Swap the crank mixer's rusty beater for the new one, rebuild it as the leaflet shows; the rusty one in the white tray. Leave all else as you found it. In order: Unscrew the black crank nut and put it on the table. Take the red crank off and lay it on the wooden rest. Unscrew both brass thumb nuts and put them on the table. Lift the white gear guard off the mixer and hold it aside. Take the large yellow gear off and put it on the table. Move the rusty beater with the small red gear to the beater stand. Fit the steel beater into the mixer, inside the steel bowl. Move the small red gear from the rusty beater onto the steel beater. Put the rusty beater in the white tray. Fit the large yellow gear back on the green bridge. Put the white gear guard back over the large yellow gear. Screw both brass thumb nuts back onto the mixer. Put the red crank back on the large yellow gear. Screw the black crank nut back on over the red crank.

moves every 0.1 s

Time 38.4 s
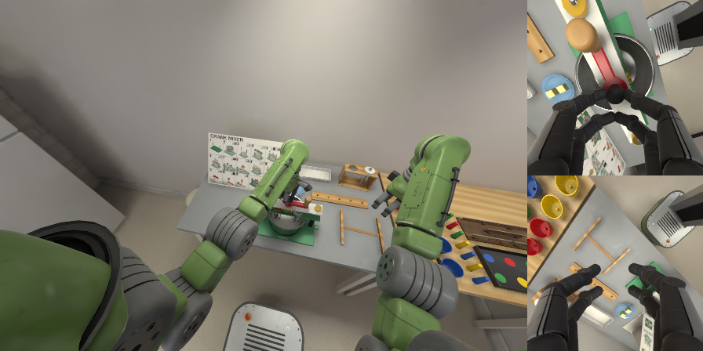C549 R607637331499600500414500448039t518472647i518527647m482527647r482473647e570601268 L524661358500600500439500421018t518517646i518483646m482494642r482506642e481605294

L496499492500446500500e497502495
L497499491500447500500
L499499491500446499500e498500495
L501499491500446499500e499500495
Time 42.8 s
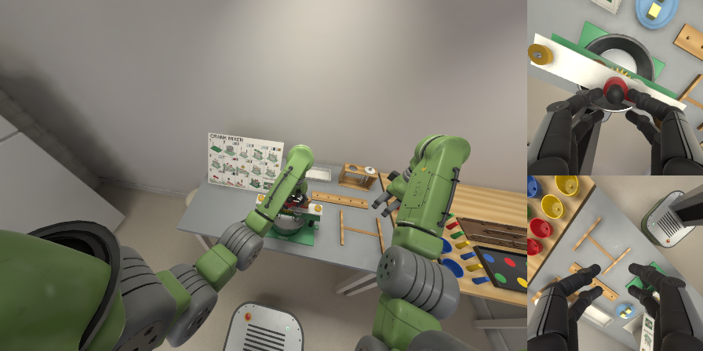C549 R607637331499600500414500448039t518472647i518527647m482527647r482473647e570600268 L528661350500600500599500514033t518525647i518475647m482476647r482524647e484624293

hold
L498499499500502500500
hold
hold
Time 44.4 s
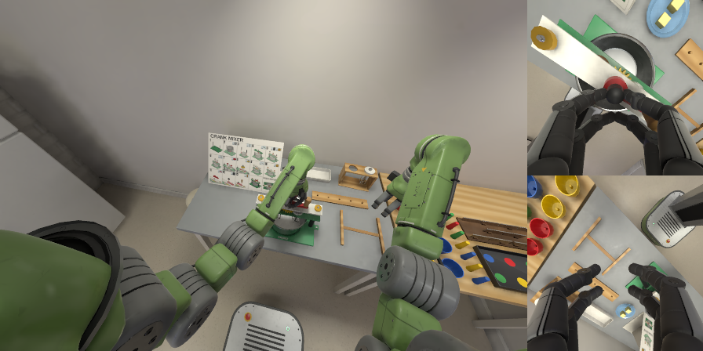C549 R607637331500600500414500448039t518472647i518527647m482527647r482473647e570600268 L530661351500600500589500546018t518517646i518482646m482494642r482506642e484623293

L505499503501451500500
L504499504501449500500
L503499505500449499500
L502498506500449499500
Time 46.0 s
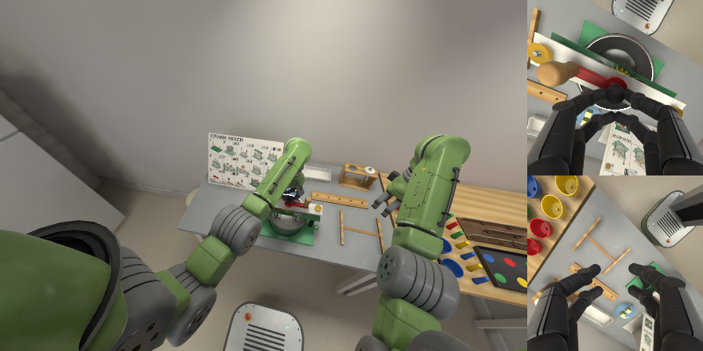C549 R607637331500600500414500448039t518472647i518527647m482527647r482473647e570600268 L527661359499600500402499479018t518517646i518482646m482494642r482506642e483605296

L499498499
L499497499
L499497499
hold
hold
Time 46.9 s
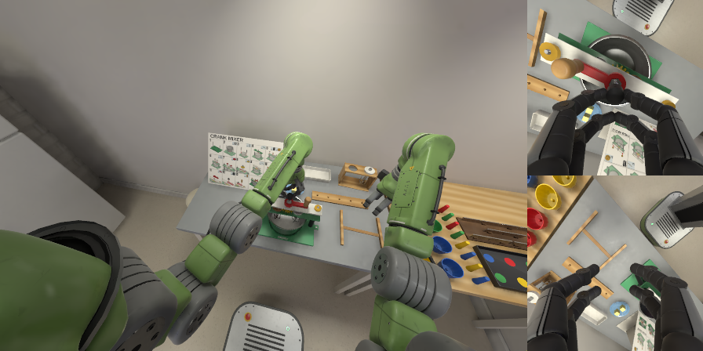C549 R597638334500600500418500443043t518471647i518530647m482530647r482470647e566601268 L526655360500600500402500478018t518516646i518483646m482495642r482505642e482602297

R447502515500488500500 L479505522500497500500
R445503516500486500500 L470514531500496500500
R444505515500485500500 L464522535500494500500
R444506515500485500500 L459527534501493500500
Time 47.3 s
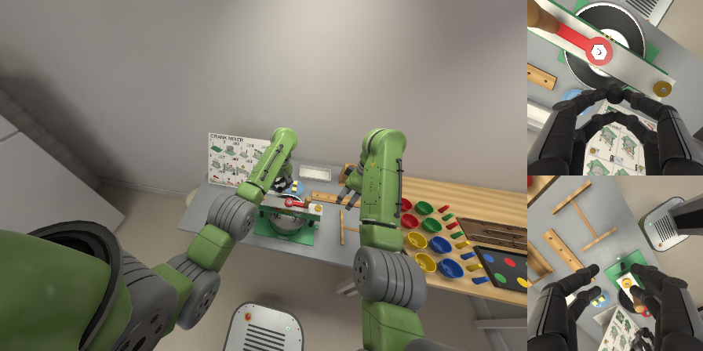C549 R574640341500600500431500427043t518470647i518530647m482530647r482470647e558602270 L515661373500600499404499472018t518516646i518483646m482495642r482505642e480603305

R445507514500484500500 L455530527501492500500
R446508514500484501500 L453532519501492500500
R446510514501485501500 L452535511501492500500
R447513513501485501500e481505513 L451538504501492500500e478525499
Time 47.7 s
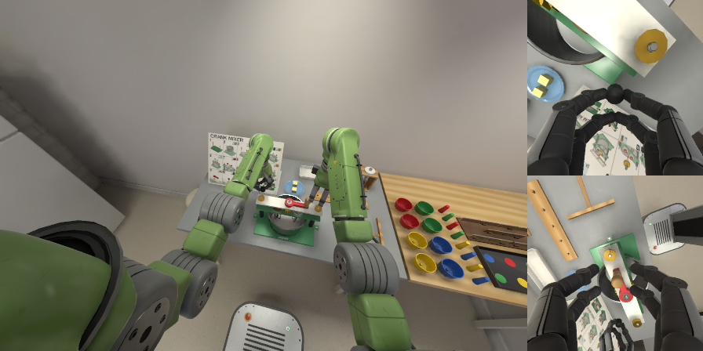C549 R553643347501600499448500415043t518470647i518530647m482530647r482470647e550605274 L497673382500600499407499462018t518516646i518483646m482495642r482505642e471609309

R449517513501486501500e481505513 L453540497501492500500e488518498
R453521512501488500500e490503508 L456541493501492500500e480525490
R465523509501490500500 L461543491501493500500
R478524506500493501500 L469546489501495501500
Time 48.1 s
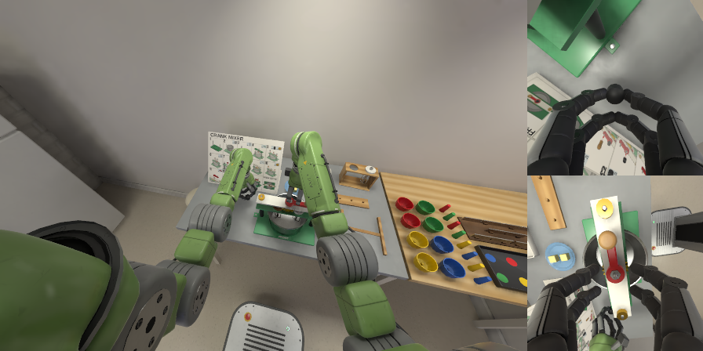C549 R531651353501600499468500405043t518470647i518530647m482530647r482470647e542604279 L476692381501600499413500450018t518516646i518483646m482495642r482505642e463618306

R490517503501496501500 L482539493501497501500
R498511500501498501500 L494532495501498501500
L500520498
R502500498 L501510498
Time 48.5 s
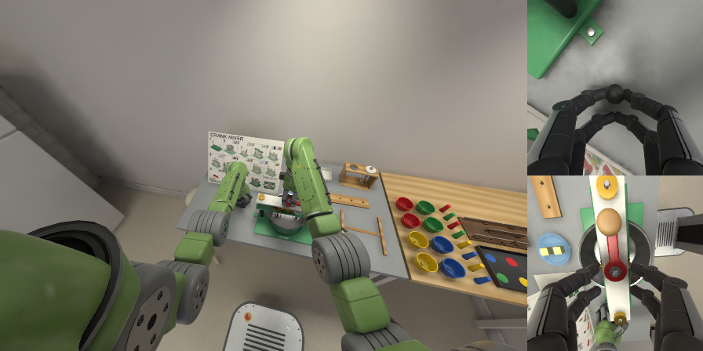C549 R528657355500600500472500404043t518470647i518530647m482530647r482470647e541607279 L471707379500600500415499447018t518516646i518483646m482495642r482505642e461623305

L501503498500500500500
hold
hold
hold
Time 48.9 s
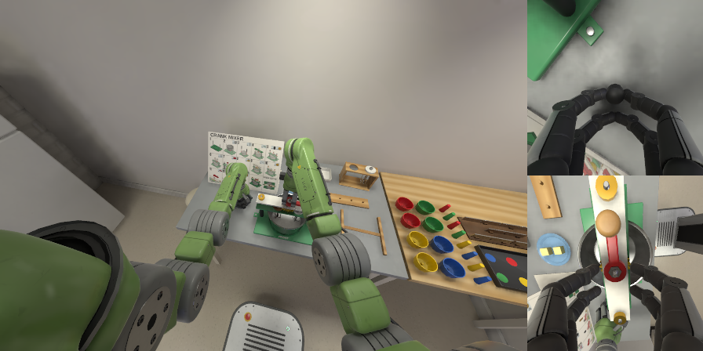C549 R528657355500600500472500404043t518470647i518530647m482530647r482470647e541607279 L471708379500600499415499447018t518516646i518483646m482495642r482505642e461623306

hold
hold
R502500498 L501499499
L502499499i499533484
R502499499
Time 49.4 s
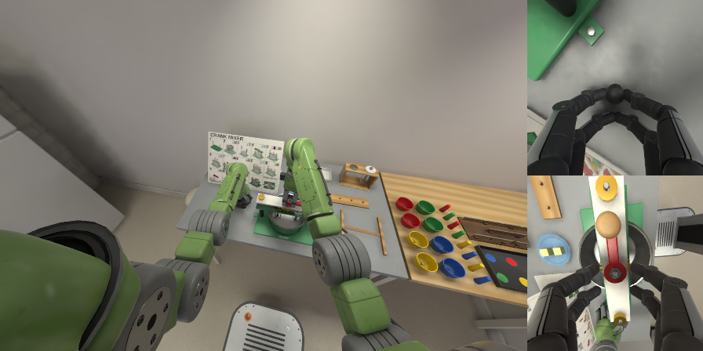C549 R528657355500600500472500404043t518470647i518530647m482530647r482470647e541608279 L471708379500600499415499447018t518516646i518483646m482495642r482505642e461623306

R501499499
Li499533483
Li499533483
Lt500487495i499519493m500511495r500489495
Lt500499500i500502500m500501500r500499500
Lt500501500i500499500m500499500r500501500
Lt500501500i500499500m500499500r500501500
Lt500502499i500499499m500498499r500501499
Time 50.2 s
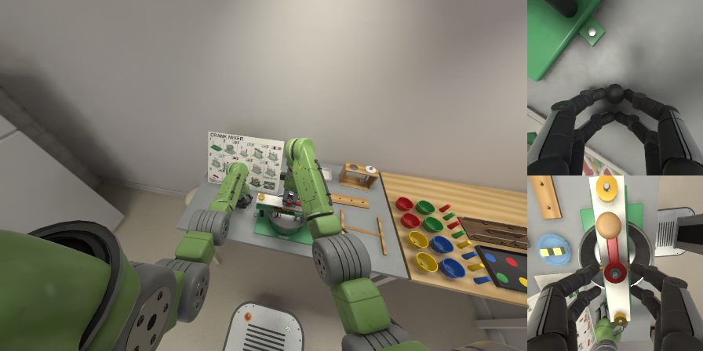C549 R528657355500600500472500404043t518470647i518530647m482530647r482470647e541608279 L471707379500600499415499447022t518519647i518480647m482493643r482507643e461623306

Li500498500m500498500r500502500
Lt500507500i500493500m500489502r500511502
Lm500486503r500514503
Lt501504500i500497500m500487503r500513503
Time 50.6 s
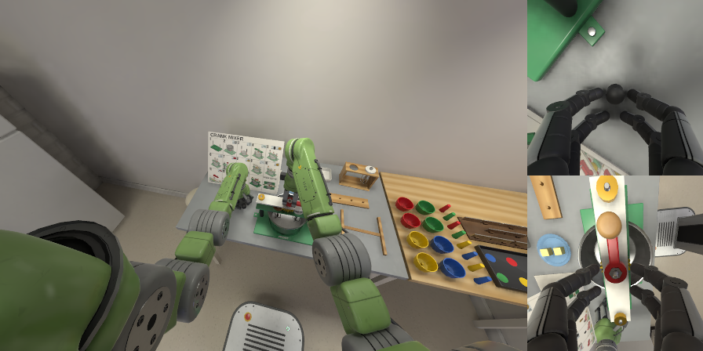C549 R528657355500600500472500404043t518470647i518530647m482530647r482470647e541608279 L471708379500600499415499447034t518525646i518474647m482482645r482518645e461623305

Lt501501500m500491502r500509502
hold
Lm500497501
hold
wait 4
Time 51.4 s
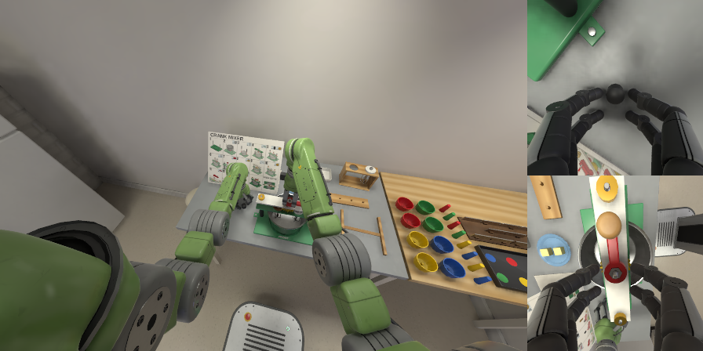C549 R528657355500600500472500404043t518470647i518530647m482530647r482470647e541608279 L471708379500600500415499447034t519525646i518475647m482475646r482524646e461623305

R500503498500496500500
R500507498500494500500
R500512498500495500500
R500516498
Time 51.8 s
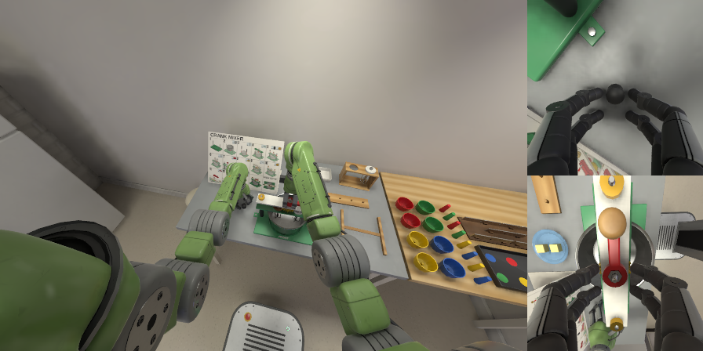C549 R528661354500600500478500402043t518470647i518530647m482530647r482470647e541609279 L471708379500600500415499447034t519525646i518475647m482475646r482524646e461623305

R501514498
R501508499
hold
hold
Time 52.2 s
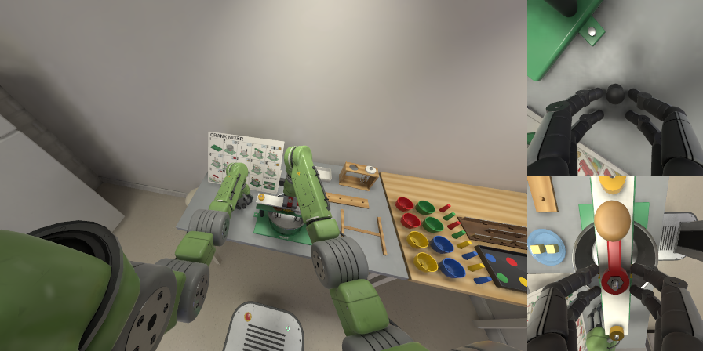C549 R528664355500600500478500402043t518470647i518530647m482530647r482470647e541611279 L471708379500600500415499447034t519525646i518475647m482475646r482524646e461623305

R500500498
hold
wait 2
Rt500506500i500494500m500494500r500506500
Rt500512500i500488500m500488500r500512500
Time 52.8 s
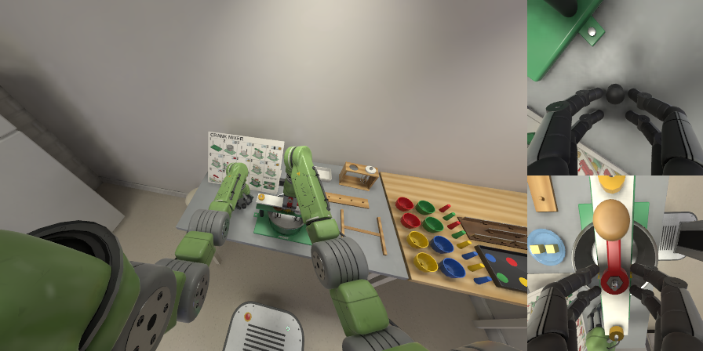C549 R528665354500600500478500402041t518472647i518529647m482529647r482471647e541611279 L471708379500600500415499447034t519525646i518475647m482475646r482524646e461623305

Rt500513500i500488500m500488500r500512500
Rt500511500i500488500m500488500r500512500
Rt500506498i500492497m500492497r500508497
Rt500510496i500485494m500486494r500514494
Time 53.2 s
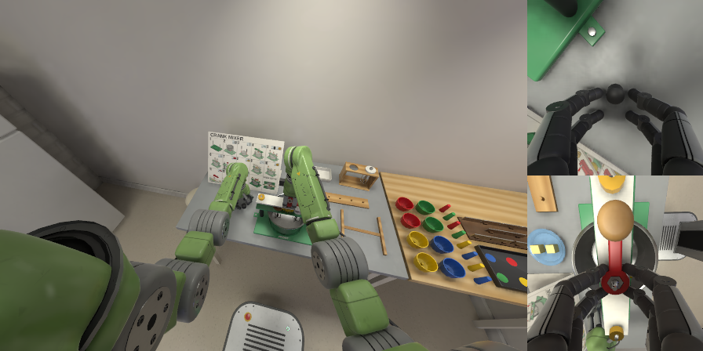C549 R528665354500600500478500402018t518484647i518518647m482517647r482483647e541611279 L471708379500600500415499447034t519525646i518475647m482475646r482524646e461623305

Rt500512494i500482492m500483492r500517492
Ri500483493
hold
Rr500515494
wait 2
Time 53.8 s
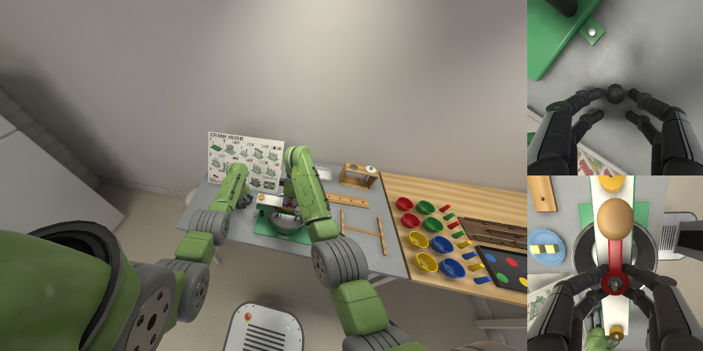C549 R528665354500600500478500402016t519485646i518516646m482516646r482484646e541611279 L471708379500600500415499447034t519525646i518475647m482475646r482524646e461623305

R501490499 L500489498t500502500i500498500m500498500r500503500
R501481498 L500478498500503500500
R501476498 L501469498500517500500m500498500
R503477495 L502465497500533500500
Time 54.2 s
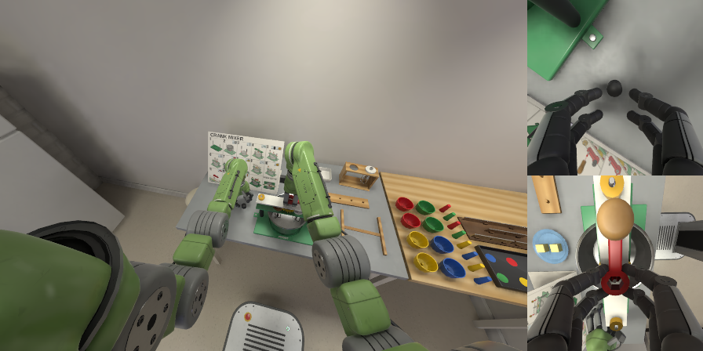C549 R528658354500600500478500402016t519485646i518516646m482516646r482484646e542608279 L471700379500600500410500457038t519527646i518473647m482474647r482527646e461622303

R512482487t500513495i500481492m500482493r500518493 L503465497500543500500
R523491477t500514493i500478490m500480491r500520491 L504468496500546500500
R535500468t500516493i500476489m500477490r500522490 L505470495500546500500
R543506461 L506471494499546501500
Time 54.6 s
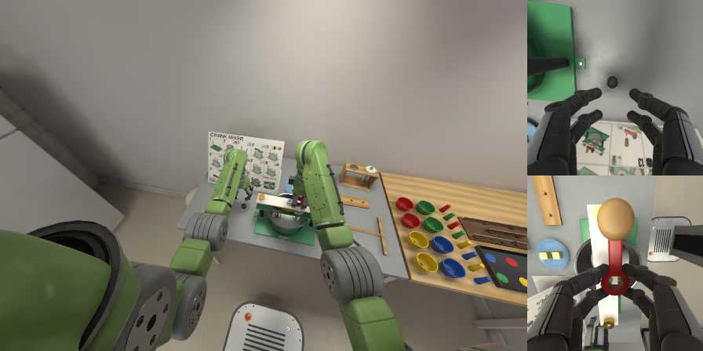C549 R537654346500600501478500402015t519485646i518516646m482515646r482485645e546608270 L473685378500600501403500523038t519527646i518473647m482473647r482527646e461620300

R548511460m500478490 L507473493499547501500
R550515462 L508475493500547500500
R550519466 L509477493500547500500
R550522469 L509478492500546500500
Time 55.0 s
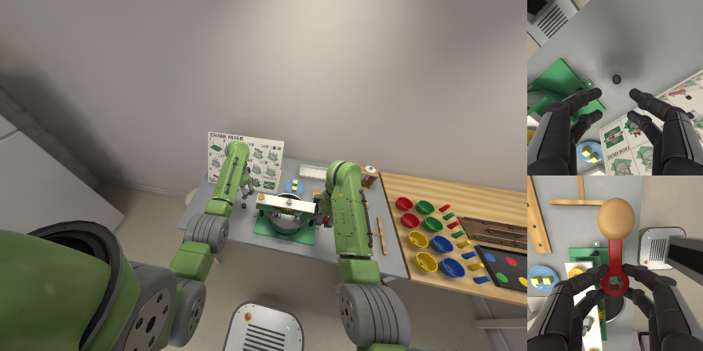C549 R558660330499600501478501402015t519485646i518516646m482515645r482485645e552613254 L476674376500600501442499581038t519527646i518473647m482473647r482527646e462619300

R551525473 L510479491499546500500
R552528476 L512480490499547500500
R552531480 L514481489500547500500
R551533484 L515481487500546500500
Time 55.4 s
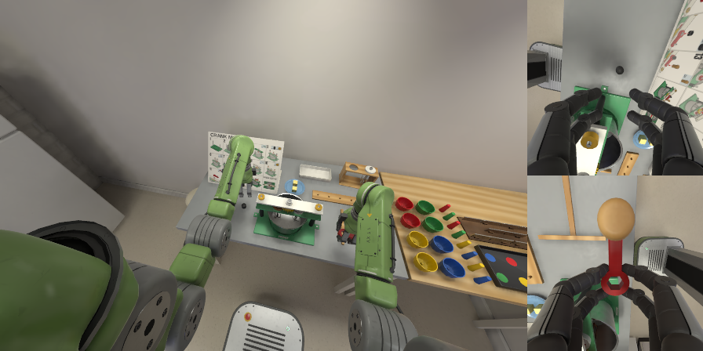C549 R581672320499600500478500402015t519485646i518516646m482515645r482485645e556618247 L481665372500600501510499600038t519527646i518473647m482473647r482527646e464618297

R548537487 L516484486500546500500
R545541490 L517485485500547500500
R538547493 L519487483499547500500
R529549495 L521489482499546500500
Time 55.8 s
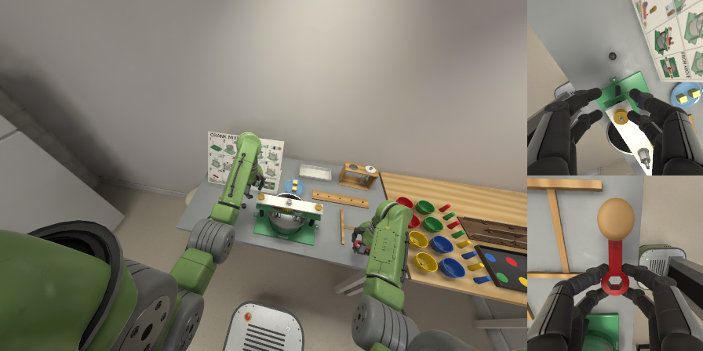C549 R600691315499600500478499402015t519485646i518516646m482515645r482485645e561625249 L489659365500600501573499569038t519527646i518473647m482473647r482527646e466618294

R516544497 L522494481500543500500
R505534499 L521499481500538500500
R500522499 L514502486499527500500
R499511499501501499500 L506504492499515500500
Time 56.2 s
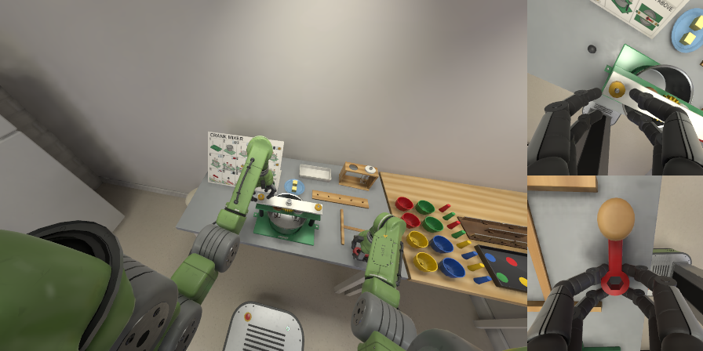C549 R604707315499600500478499402015t519485646i518516646m482515645r482485645e562630251 L497658358500600500598500519038t519527646i518473647m482473647r482527646e469620290

R499504500 L502503497
Rt499510496i501484493m501486494r501515494
Ri501484493m501486494r501515494
Ri501483493m501486494r501515494
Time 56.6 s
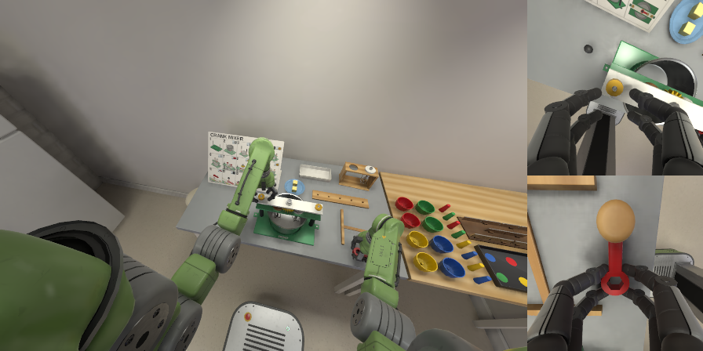C549 R605708315500600500478500403015t519485646i518516646m482516646r482484646e563630251 L498659357500600500599500515038t519527646i518473647m482473647r482527646e469621290

Ri501483493m501485494r501515494
L499499499
L498499499
L497499499
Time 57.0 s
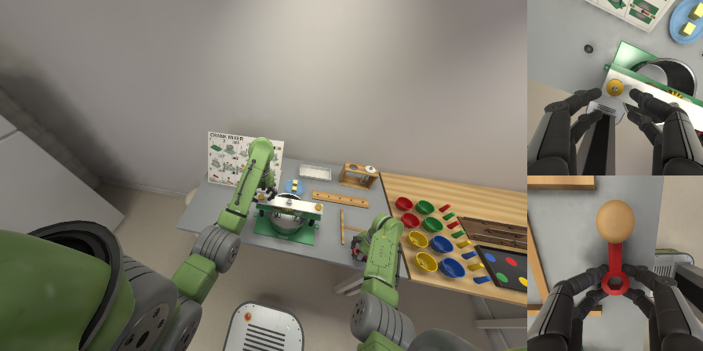C549 R605708315500600500477500403015t519485646i518516646m482516646r482484646e563630251 L498659357500600500599500515038t519527646i518473647m482473647r482527646e469621290

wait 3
Rt500505498i501491497m501492497r501508497
Rt500499500i500499500m500499500r500501500
Ri500501500m500501500r500499500
Rt500499500i500502500m500502500r500499500
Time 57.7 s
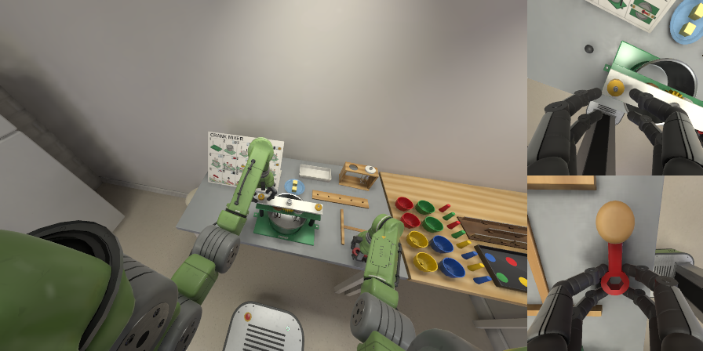C549 R604708315500600500478500403019t519483646i518518646m482517646r482483646e563630251 L498659357500600500599500515038t519527646i518473647m482473647r482527646e469621290

Rt500498500i500502500m500502500r500498500
Rt500497500i500502500m500502500r500498500
Rt500490500i500509500m500509500r500490500
Rt500489500i500511500m500513500r500486500
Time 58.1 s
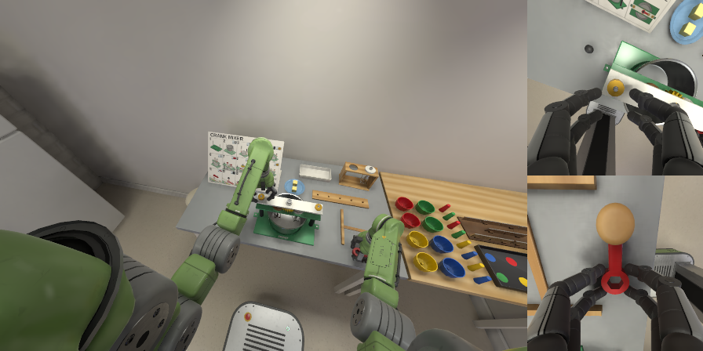C549 R604708315500600500478500403031t519477646i518523646m482522646r482477646e563630251 L498659357500600500599500515038t519527646i518473647m482473647r482527646e469621290

Ri500509500m500510500r500490500
hold
hold
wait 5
R498499499
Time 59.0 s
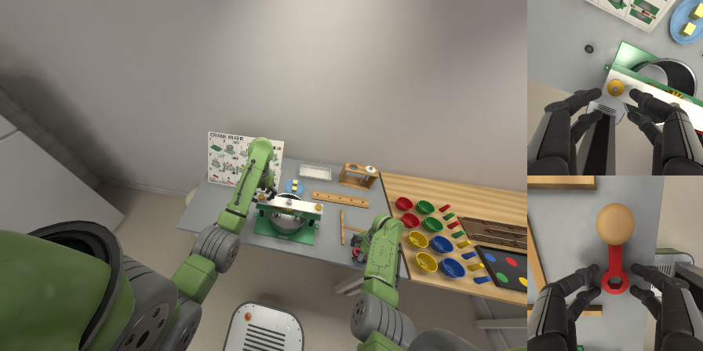C549 R604708315500600500478500403043t519471646i518530646m482530646r482470646e563630251 L498659357500600500599500515038t519527646i518473647m482473647r482527646e469621290

hold
hold
hold
R498487500500507500500
R497475501500516500500t500505499i500493499m500493499r500507499
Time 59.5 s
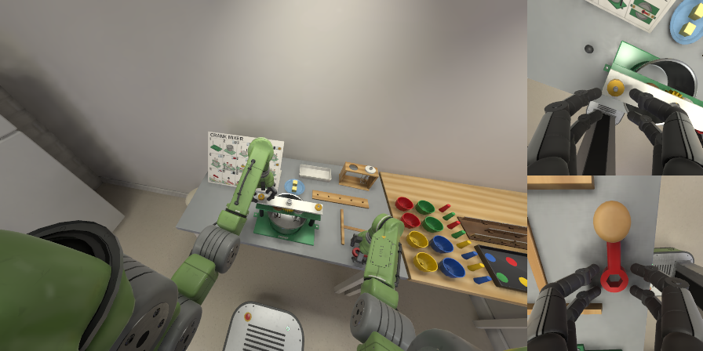C549 R604706315500600500473500404043t519471646i518530646m482530646r482470646e562630251 L498659357500600500599500515038t519527646i518473647m482473647r482527646e469621290

R493469504500531500500t500501500i500499500m500499500r500501500
R487468507500544500500t500503500i500495500m500495500r500505500
R484470509500549500500t500510498i500486497m500486497r500514497
R483474510499550500500t500501500i500497500m500497500r500503500
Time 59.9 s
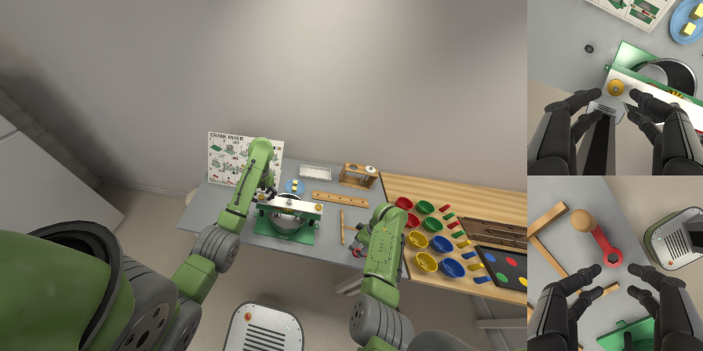C549 R600694317501600501430501428036t519474646i518526646m482526646r482474646e560628250 L498659357500600500599500515038t519527646i518473647m482473647r482527646e469621290

R483477510499550500500t500497501i500504501m500504501r500497501
R482479511500550501500i500508502m500508502r500492502
R482481511500550501500
R482482511500550500500
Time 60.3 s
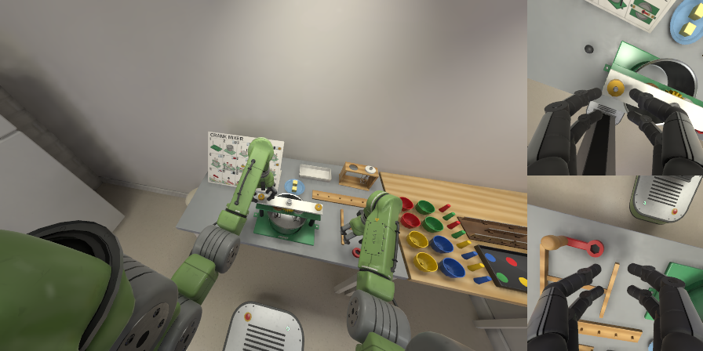C549 R592683323500600500400500506037t519473646i518526646m482526646r482474646e560628253 L498659357500600500599500515038t519527646i518473647m482473647r482527646e469621290

R482483510500551500500e498498508
R482483510500551501500e498497509
R481484511500550501500
R481484511500550500500
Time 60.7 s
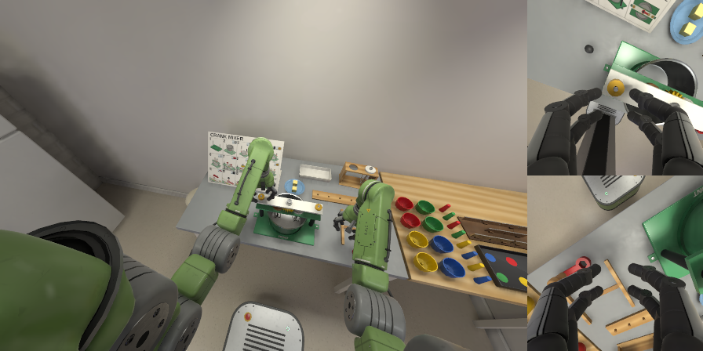C549 R584676328500600500433500574038t519473646i518527646m482527647r482473647e559628257 L498658357500600500599500515038t519527646i518473647m482473647r482527646e469621290

R481484511500550500500
R481485512500550500500
R480485512500550500500
R479484512500550500500e496496514
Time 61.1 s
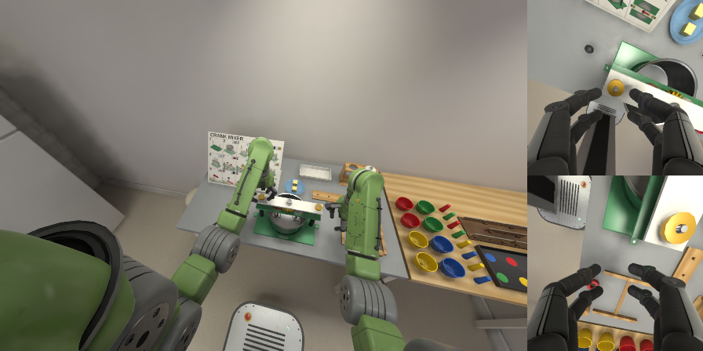C549 R575669334500600499503501600038t519473646i518527646m482527647r482473647e557628262 L498658357500600500599500515038t519527646i518473647m482473647r482527646e469621290

R478484513501550500500e495488512 Le500501501
R477483514501550500500e495489515
R475483515500548501500e494493517
R475484514500543501500
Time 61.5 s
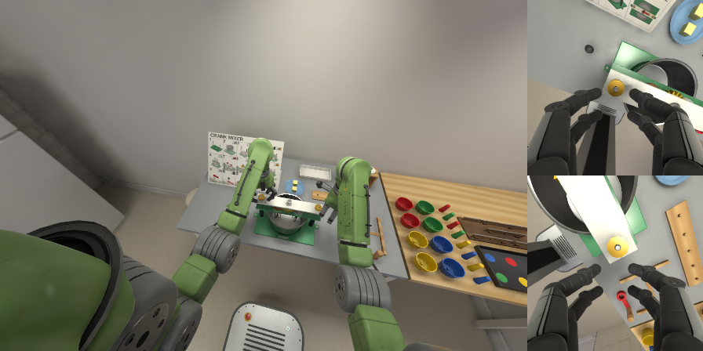C549 R567663339500600500564500577038t519473646i518527646m482527647r482473647e555625268 L498659357500600500599500515038t519527646i518473647m482473647r482527646e469622290

R482488510501531500500
R490493506501517500500
R495496502500507500500
hold
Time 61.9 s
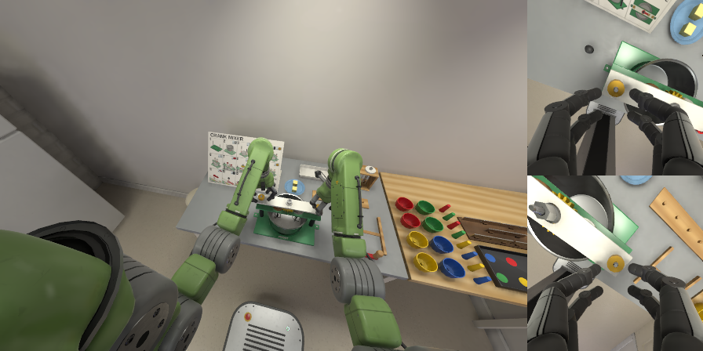C549 R560659344500600500589500545038t519473646i518527646m482527647r482473647e553623272 L498659357500600500599500515038t519527646i518473647m482473647r482527646e469622290

hold
hold
hold
hold
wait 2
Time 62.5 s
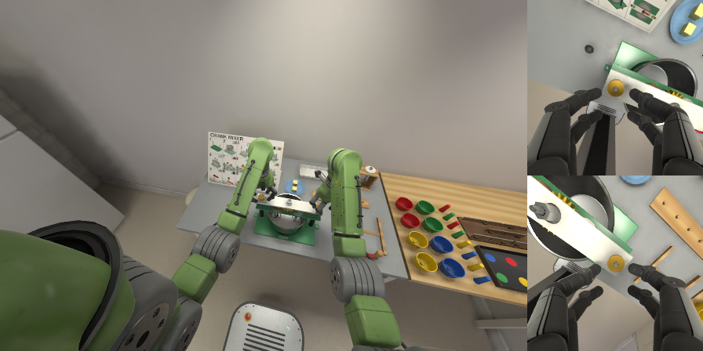C549 R560659344500600500589500545038t519473646i518527646m482527647r482473647e553623272 L498659357500600500599500515038t519527646i518473647m482473647r482527646e469622290

R501508499 L500508499
R502516499 L501516499
R501517499 L501516499
R500513499 L500512499
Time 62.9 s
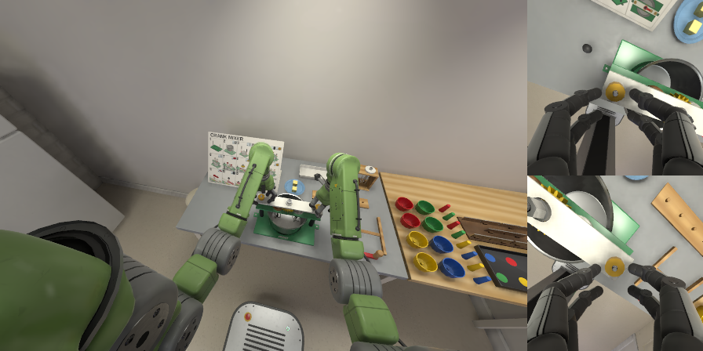C549 R560664344500600500589500545038t519473646i518527646m482527647r482473647e554627272 L498663357500600500599500515038t519527646i518473647m482473647r482527646e469625290

L499506498
R499501498
hold
L500500499
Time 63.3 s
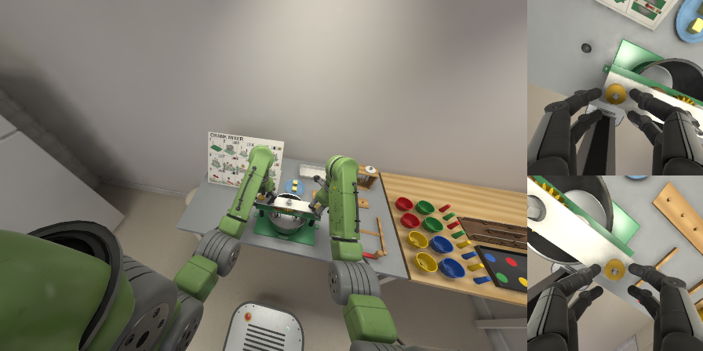C549 R560666344500600500589500545038t519473646i518527646m482527647r482473647e554629271 L498666357500600500599500515038t519527646i518473647m482473647r482527646e469627289

hold
hold
hold
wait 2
L501500500
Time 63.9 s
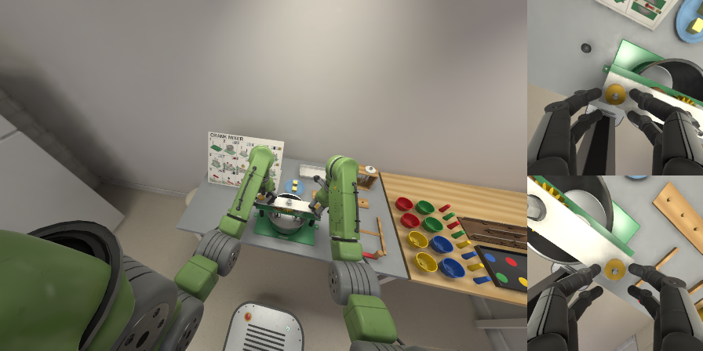C549 R560666344500600500589500545038t519473646i518527646m482527647r482473647e554629271 L498666357500600500599500515038t519527646i518473647m482473647r482527646e469627290

Ri500501501
hold
Lr500501501
hold
R500500499t500505500i500495500m500495500r500505500 Lt500495500i500506500m500505500r500496501
R500499499t500511500i500489500m500489500r500511500 L500499499t500490500i500511500m500511500r500490500
R500499499500499500500t500512500i500488500m500488500r500512500 L500499499500499500500t500489500i500512500m500512500r500488500
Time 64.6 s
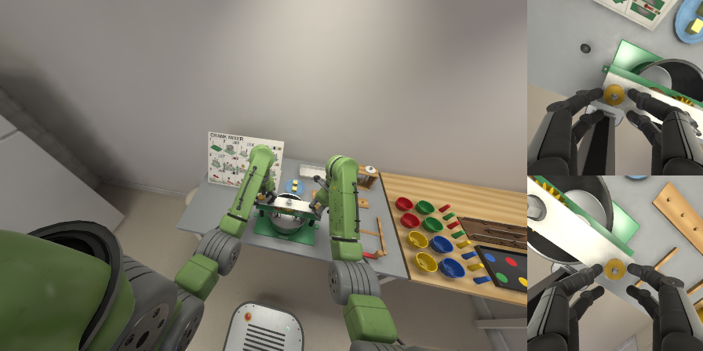C549 R560666344500600500589500545034t519475646i518525647m482525647r482475647e554629271 L498666358500600500599500515033t519525646i518475647m482475647r482526647e469627290

Rt500504499i500494498m500494498r500506498 Lt500497500i500502499m500502499r500497499
R500499499500498500500t500518491i500473487m500476488r500524488 L500500498500499500500t500498498i500509496m500504497r500496497
Rt499532481i500455470m500461473r500540473 L500501498500499500500i500511495m500504497r500496497
R500499500500499500500t499538475i500448460m500457466r500543466 L500500499500498500500t500493497i500514496m500509497r500491497
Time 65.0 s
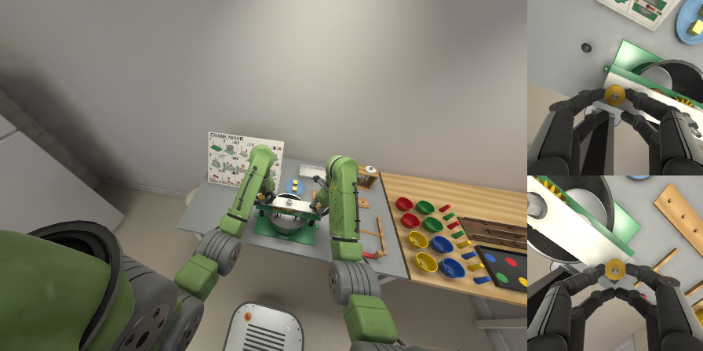C549 R560666344500600500588500547022t519481646i518520646m482505640r482495640e554629271 L498666357500600500599500517024t519520646i518479646m482484644r482516644e469627290

R500498499500499500500i500449462m500466473r500534473 Lt500492498i500513497m500508498r500492498
R501497500500494500500t501539476i500447461m500464472r500536472 L501499499500494500500t500491498i500514496m500507498r500493498
R502498501501486500500t501538476 L503499499500486500500t500490497i500515495m500505498r500495498
R503498501501480500500 L503499500500480500500t500489496i500517494m500505498r500495498
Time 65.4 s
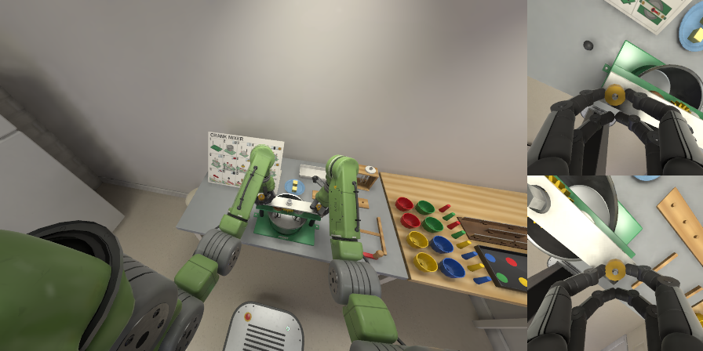C549 R561666344500600500583500556021t519482645i518519645m482505640r482496640e554628271 L499666358500600500596500528023t519519646i518480646m482493642r482508642e470626290

R503497502500478500500 L503499500500479500500t500488496i500518493m500505498r500495498
R503498502500478500500 L504499500501479500500i500519493m500506498r500495498
R502498502501479500500 L503499501501478500500t500487495i500521492m500506498r500494498
R502498502501479500500 L503499501500478500500t500486495i500522491m500507497r500493497
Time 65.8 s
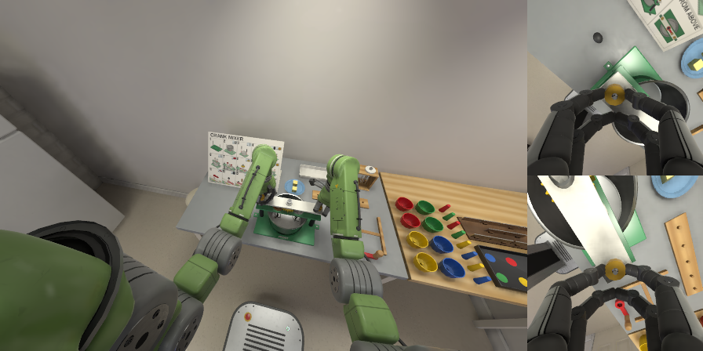C549 R562666345500600500560500580021t519482645i518519645m482505640r482496640e554627272 L500666358500600500582500558022t519518646i518480646m482494642r482507642e470625290

R502498502500478501500 L503499501500479500500t500485494i500524490m500508496r500491496e502499504
R501498502500483501500 L503499501500484500500i500525490m500509496r500491496
R500498501500492500500 L501499500500492499500t500484493i500526489m500510495r500490495
L501499499t500483493i500528488m500512494r500489494
